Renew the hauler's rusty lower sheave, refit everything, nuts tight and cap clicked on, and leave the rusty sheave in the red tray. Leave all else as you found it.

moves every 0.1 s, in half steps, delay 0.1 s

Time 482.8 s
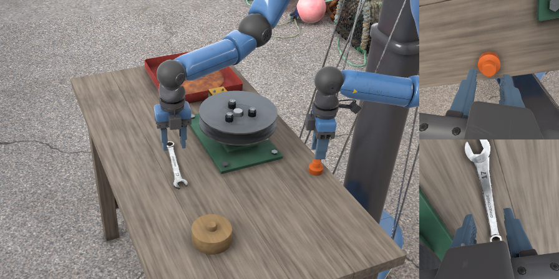C536 R475735562500600500403500477042e532666617 L577734556500600500496500600035e656679560

R500568500 L500538500
R502558501 L502536501
R502542501 L502528501
R500520500 L500514500
hold
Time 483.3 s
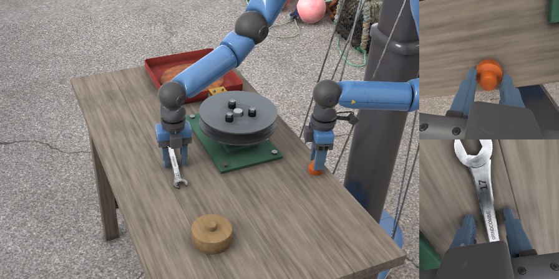C536 R475748562500600500403500477042e530663614 L577742556500600500496500600035e656679560

R500500500
R500500500500500500460 L502500501500500500465
R500500500500500500460
R500500500500500500460
R500500500500500500462
hold
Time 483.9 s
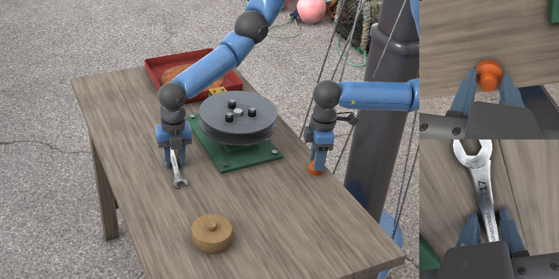C536 R475748562500600500403500477018e530663614 L577742556500600500496500600027e657679560

hold
hold
hold
R500494500 L500496500
R500482500e502486501 L500484500e499486502
R500468500e500468500 L500466500e499468502
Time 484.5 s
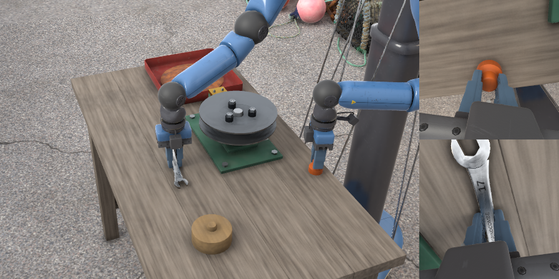C536 R475747562500600500403500477017e530663614 L577742556500600500496500600022e657679560

R502454501e501460503 L500454500e499458502
R502446501e504464505 L500448500e499458502
R502452501e501462503 L502454501e499460502
R500458500e500460500 L502460501e500460500
R500460500e500460500 L500462500e499460502
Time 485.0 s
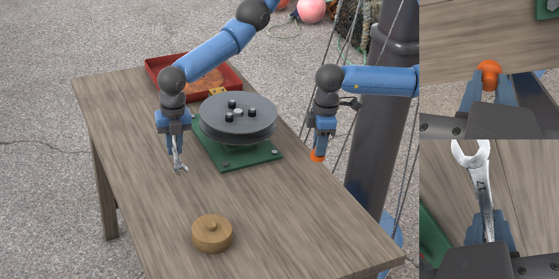C536 R475735562500600500403500477017e530654615 L577729556500600500496500600022e657668560

R498458499e500460500 L500460500e499460502
R500466500e498458499 L500466500e499460502
R500478500e496460495 L502478501e499466502
hold
L500500500
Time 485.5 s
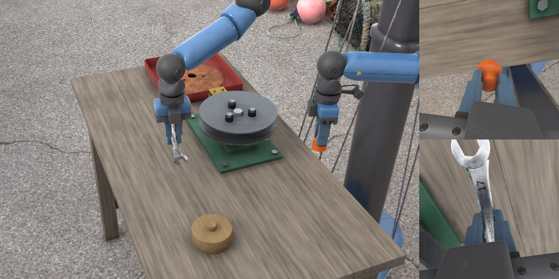C536 R475727562500600500403500477017e529642614 L577721556500600500496500600022e657657560

hold
R500498500
hold
R502488501500498500500
R503472504500494500500
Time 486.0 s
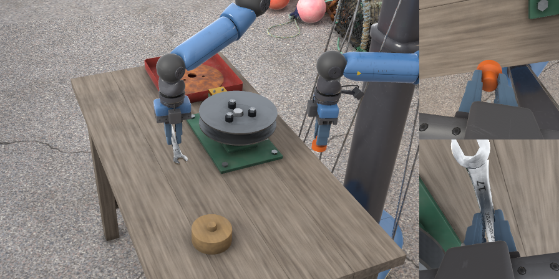C536 R475726562500600500403500477017e530643614 L577721556500600500496500600022e657658560

R509460518500480500500
R518454539500460500500
R526454558500446500500
R533456571501440498500
R537462577501438498500
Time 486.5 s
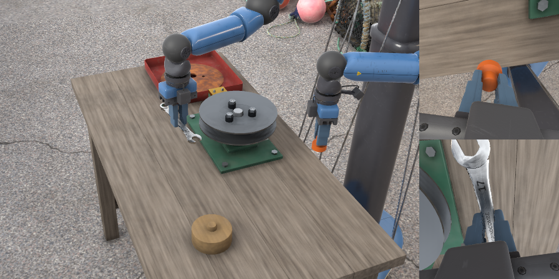C536 R480714573500600500419500441017e540654627 L577721556500600500496500600022e656658560

R537470577500436500500
R531484570500444500500
R524504553501456498500
R515520532503470499500
R507530513502484501500
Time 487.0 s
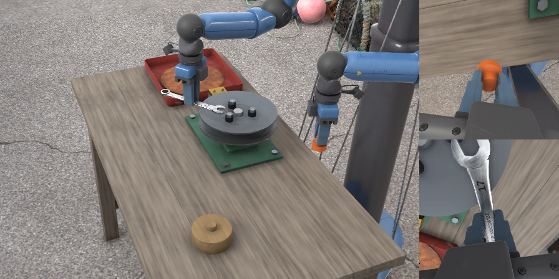C536 R488712590500600500454500411017e550662638 L577721556500600500496500600022e657658560

R501526503500494500500
hold
R500500500
hold
hold
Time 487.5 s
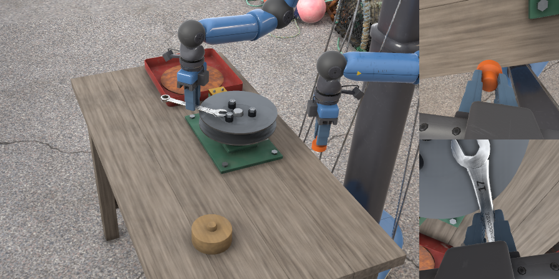C536 R488716590500600500456500410017e551662639 L577721556500600500496500600022e656658560

R503498499
R507498499
R510498498
R511498497
R513498497
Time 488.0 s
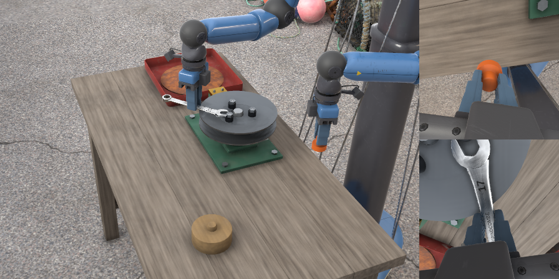C536 R489716589500600500456500410017e552662639 L577721556500600500496500600022e656658560

R513498497
R512498499
R512498499
R512500499
R510500498
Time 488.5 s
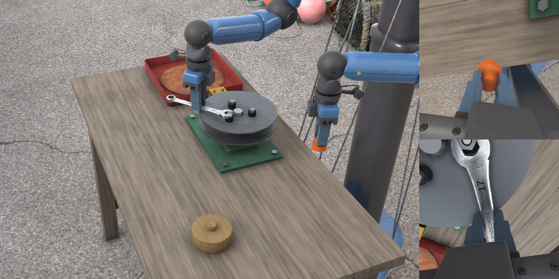C536 R492716589500600500456500410017e554663640 L577721556500600500496500600022e657658560

R507498499
hold
hold
R509498509501510498500
R514498521500522500500
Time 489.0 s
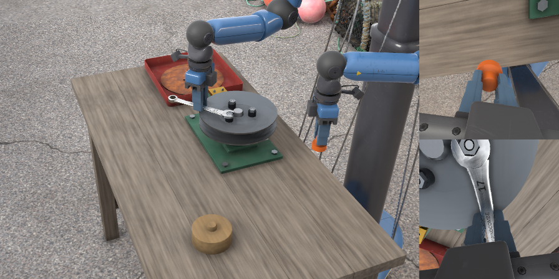C536 R493716589500600500453500412017e555663641 L577721556500600500496500600022e656658560

R522498527498534499500
R526498532501540498500
R528498528501540498500
R526498524501534498500
R520498515501520498500
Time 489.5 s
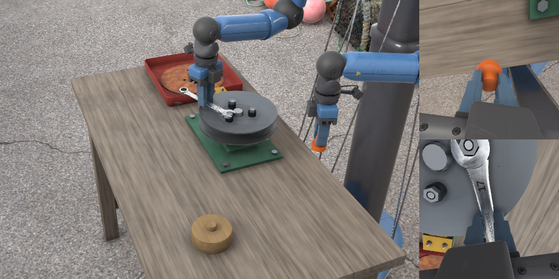C536 R498715595499600499427499432017e561665646 L577721556500600500496500600022e656658560

R513500509
R513500509502508496500
hold
R512500508502504496500
R504500500502494496500
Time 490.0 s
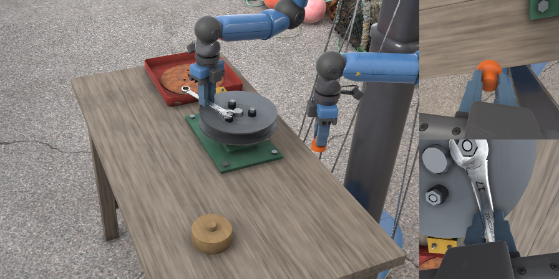C536 R498716595499600499427498432018e561665646 L576721555500600500496500600022e656658560

R496500495502484496500
R488498498501486498500
R483498507
R477500513
R474496516
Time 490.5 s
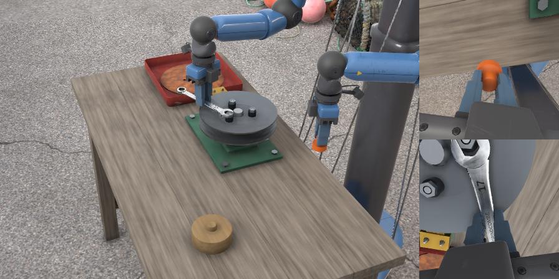C536 R494716596500600499432500427017e558664644 L577721556500600500496500600022e657658560

R482480513500494500500
R493468510500490500500
R497470523502480501500
R497482541502470501500
R496500543500468500500
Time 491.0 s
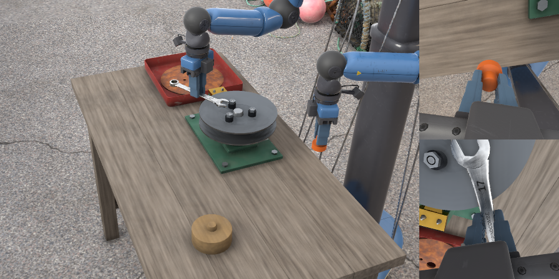C536 R491710602500600500444500417017e557665646 L577721556500600500496500600022e657658560

R494514537500472500500
R497526523500482500500
R500528509500492500500
R500516500
hold
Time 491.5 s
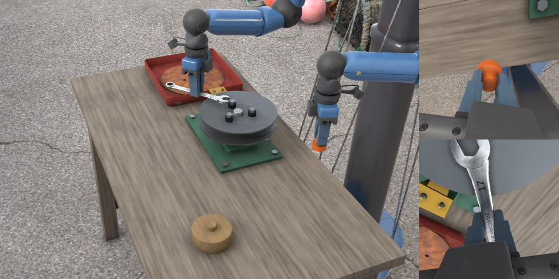C536 R490716608500600500457500410017e559665648 L577721556500600500496501600022e657658560

hold
hold
hold
R504500500
R509500500
R512500499
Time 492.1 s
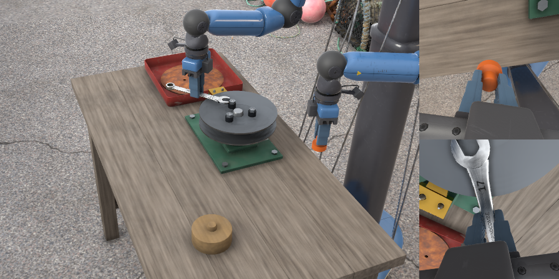C536 R491716607500600500457500410017e559665648 L577721556500600500496500600022e657658560

R511498497
R514500498
R513498497500498500500
R513498497
R512498499
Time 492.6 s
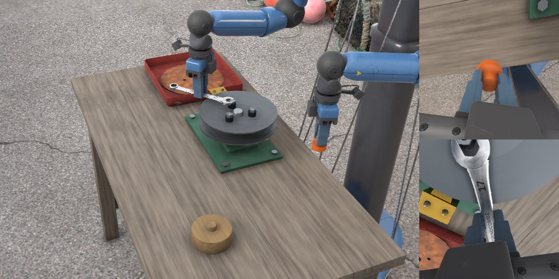C536 R494716607500600500457500410017e561666649 L577721556500600500496500600022e656658560

R512500499
R510500498
hold
hold
R508498511501510498500
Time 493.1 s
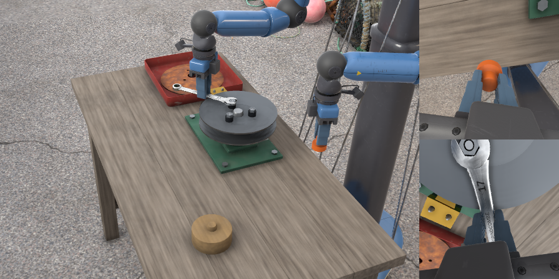C536 R496716606500600500457500410017e563666650 L577721556500600500496500600022e656658560

R514498521501522498500
R519498528500532500500
R524498532501540498500
R526498529501540498500
R526498524501534498500
